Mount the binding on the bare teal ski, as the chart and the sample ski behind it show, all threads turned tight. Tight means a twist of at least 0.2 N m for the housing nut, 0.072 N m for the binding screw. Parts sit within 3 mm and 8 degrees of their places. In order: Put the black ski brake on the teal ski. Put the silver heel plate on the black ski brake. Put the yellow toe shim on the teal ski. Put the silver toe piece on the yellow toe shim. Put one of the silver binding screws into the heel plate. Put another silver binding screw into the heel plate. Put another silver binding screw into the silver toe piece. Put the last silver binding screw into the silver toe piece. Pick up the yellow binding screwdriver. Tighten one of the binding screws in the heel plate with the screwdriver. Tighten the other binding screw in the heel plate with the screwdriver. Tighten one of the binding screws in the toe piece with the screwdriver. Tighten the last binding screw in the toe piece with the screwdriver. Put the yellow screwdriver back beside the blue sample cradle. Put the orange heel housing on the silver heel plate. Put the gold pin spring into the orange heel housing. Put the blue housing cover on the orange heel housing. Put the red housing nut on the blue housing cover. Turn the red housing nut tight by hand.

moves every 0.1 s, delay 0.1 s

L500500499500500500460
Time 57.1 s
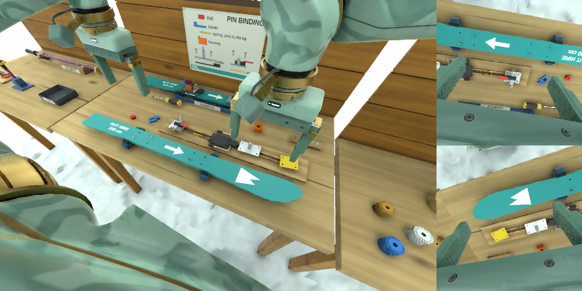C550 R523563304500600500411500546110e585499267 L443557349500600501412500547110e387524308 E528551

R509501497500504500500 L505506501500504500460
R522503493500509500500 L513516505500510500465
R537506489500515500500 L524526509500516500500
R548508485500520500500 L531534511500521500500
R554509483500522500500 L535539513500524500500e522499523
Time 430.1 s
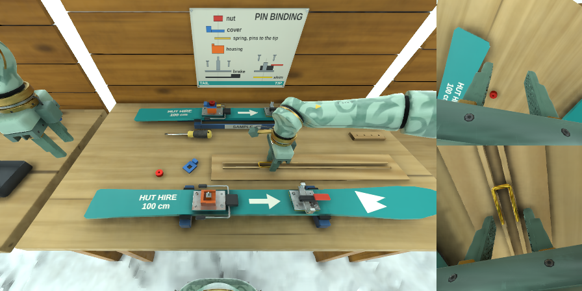C548 R548620336500600500500500600023e603537298 L405579320500600500476500597044e368538259 E500549

hold
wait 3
R497491497
R491482493
R480479484
R469479476
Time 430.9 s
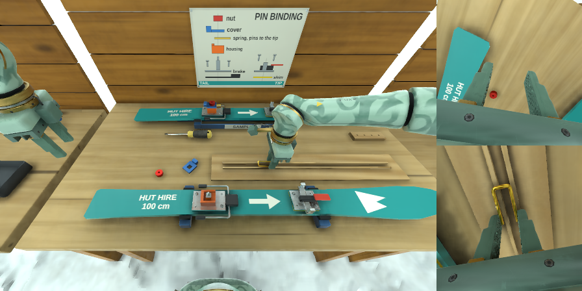C548 R543614333500600500500500600023e602534298 L405579320500600500476500597044e368538259 E500549

R463478471500499500500
R460477469
R460477468
R460477468
R460478468
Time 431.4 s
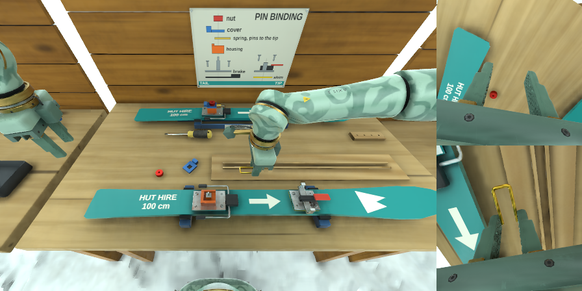C548 R524603317500600500499500600023e591528303 L405579320500600500476500597044e368538259 E500549

R460478468
R462483469
R466492472500499500500
R476502481
R488508490
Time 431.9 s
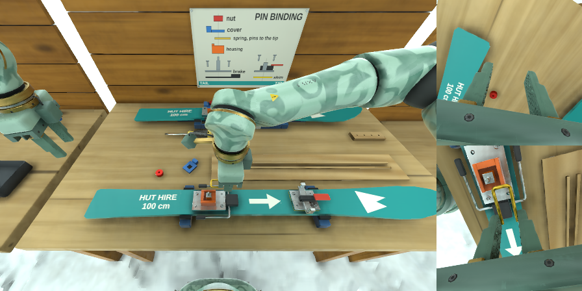C548 R503596300501600501498499600023e574525308 L405579320500600500476500597044e368538259 E500549

R496507496
hold
hold
hold
R500501500500500499500
R501503500500500497500
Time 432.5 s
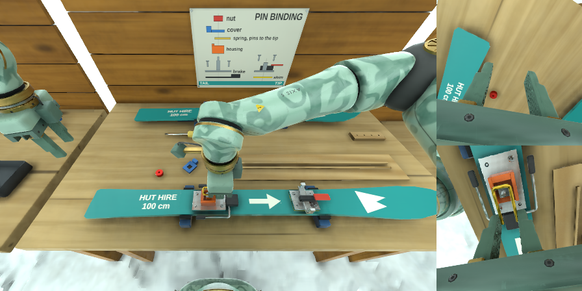C548 R502598299500600500498500600023e572527308 L405579320500600500476500597044e368538259 E500549

R501504500500500496500
R500504499500500496500
R500505499500500496500
R500505500500500496500
R501504500500500496500
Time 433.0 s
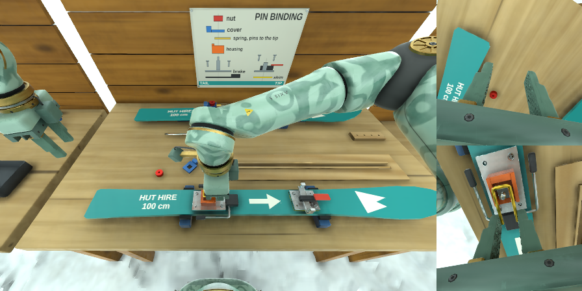C548 R502601300509600500499500600023e567526308 L405579320500600500476500597044e368538259 E500549

R501504499
R501503499
R502502499
R502502500
R501503500
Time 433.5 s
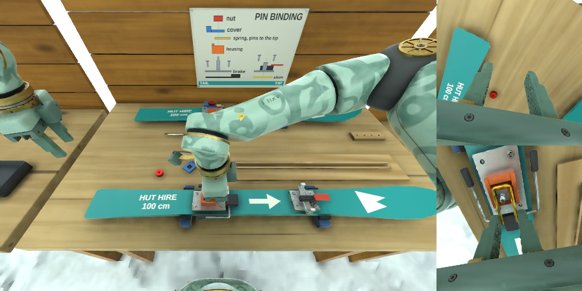C548 R503602299510599500499500600023e566527308 L405579320500600500476500597044e368538259 E500549

R501504500
R500504499
R500505499
R500505499
R500504500
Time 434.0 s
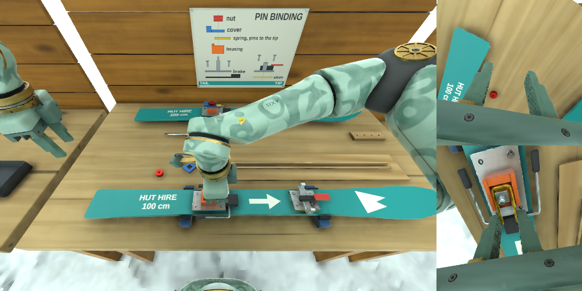C548 R503605299510599500499500600023e566529309 L405579320500600500476500597044e368538259 E500549

hold
hold
hold
R500500499500501499510
hold
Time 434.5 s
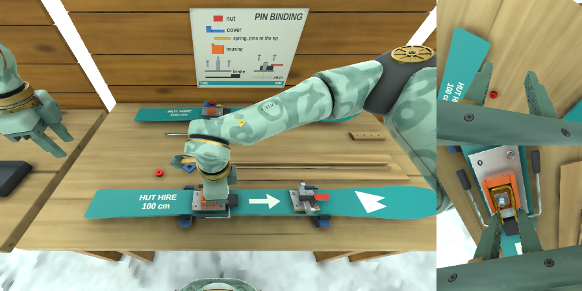C548 R503606299511599500499500600032e565529309 L405579320500600500476500597044e368538259 E500549

R500500500500500500500
hold
hold
hold
R500485500
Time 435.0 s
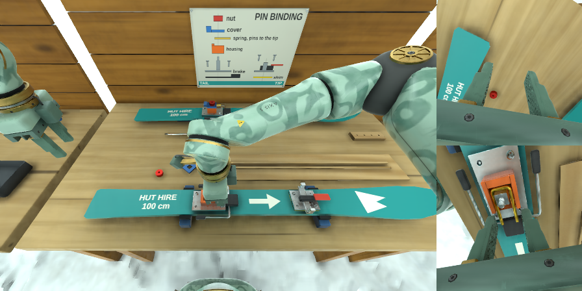C548 R503606299511599500499500600033e565529309 L405579320500600500476500597044e368538259 E500549

R499472501500503500500
R494474507500515501500
R489482514501527501500
R486492518501533501500
R485498519501535501515
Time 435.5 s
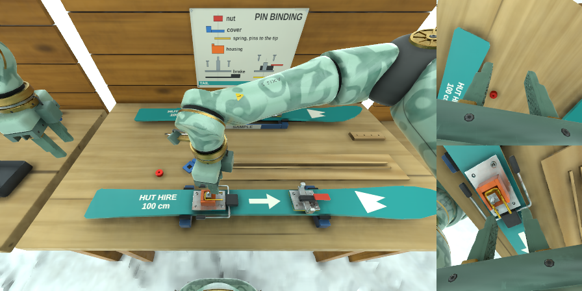C548 R498595306508600497540500592033e565525308 L405579320500600500476500597044e368538259 E500549

R484502520501536501500
R484504520501536502500
R485509519502536502500
R485513519502535501500
R485516520502535501500
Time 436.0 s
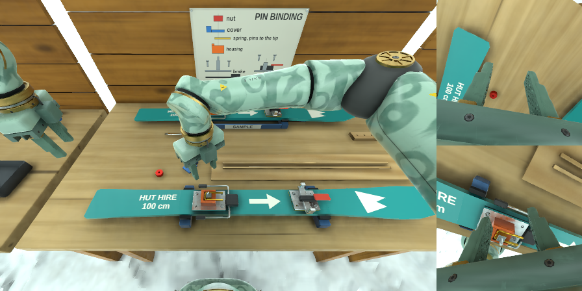C548 R489600317503600494589500545048e559533309 L405579320500600500476500597044e368538259 E500549

R484518520502536500500
R485518519503536500500
R485518519503536500500
R485518520503535500500
R484518520503535500500
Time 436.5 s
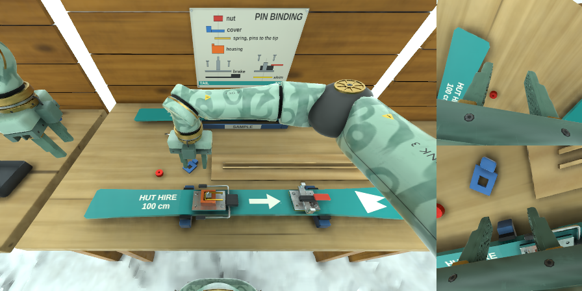C548 R481609327500600497599499484048e550543308 L405579320500600500476500597044e368538259 E500549

R485517518502534500500
R487515516502531500500
R490511512502523500500
R494507508502515500500
R497504504
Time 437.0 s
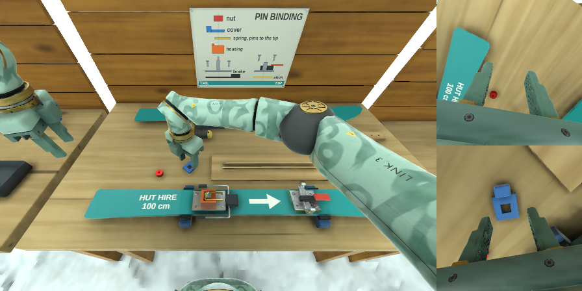C548 R475616335500600499579500438048e540549305 L405579320500600500476500597044e368538259 E500549

R499501501501502500500
hold
hold
R502508501
R503517502
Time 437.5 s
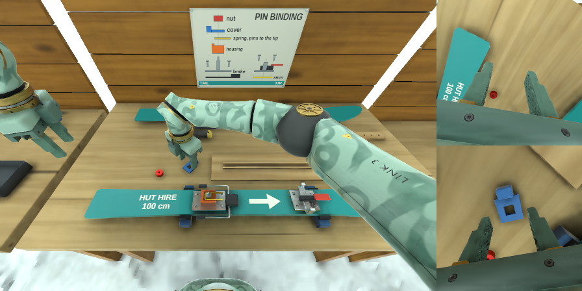C548 R475618336500600500577500437048e539550305 L405579320500600500476500597044e368538259 E500549

R502518501
R501514500
R500508499
hold
hold
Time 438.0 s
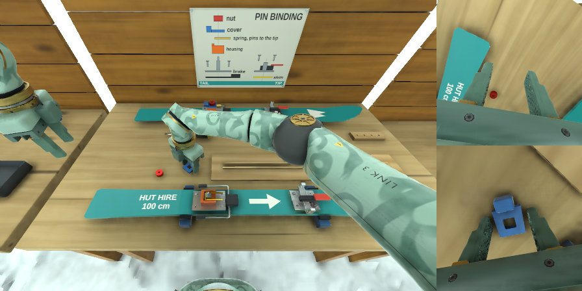C548 R475624336500600500577500437048e539554304 L405579320500600500476500597044e368538259 E500549

R500499500500500500478
hold
hold
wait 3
R501491497500496500500
R503482495500491500500
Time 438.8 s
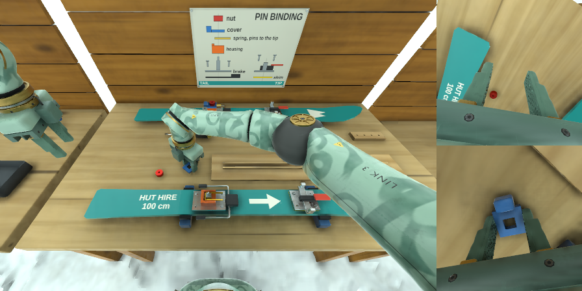C548 R475624336500600500578500437035e539553304 L405579320500600500476500597044e368538259 E500549

R506479490500482500500e514489506
R508480484500472500500
R509481480499467500500
R510480479499465499500
R510479479500464500500
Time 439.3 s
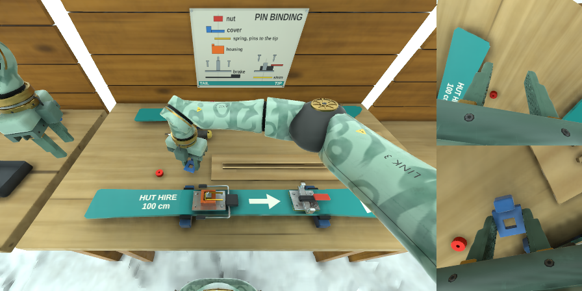C548 R479613328500600500598500479035e548545308 L405579321500600500476500597044e368538259 E500549

R510479479499464500500
R511479480499464499500
R510479480499465500500
R510479479499465500500
R510480479500464500500
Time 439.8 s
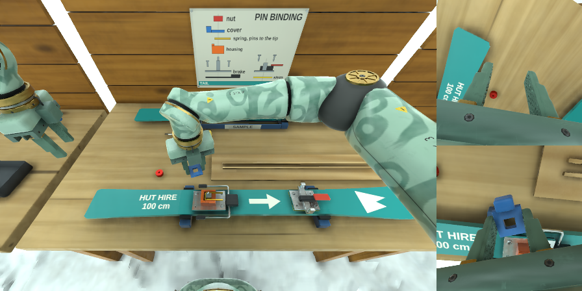C548 R485602317500600500589500546035e557534309 L405579321500600500476500597044e368538259 E500549

R510483480500464500500
R510487480499464500500
R510492480499465500500
R510497479499465500500
R509499481500467500500
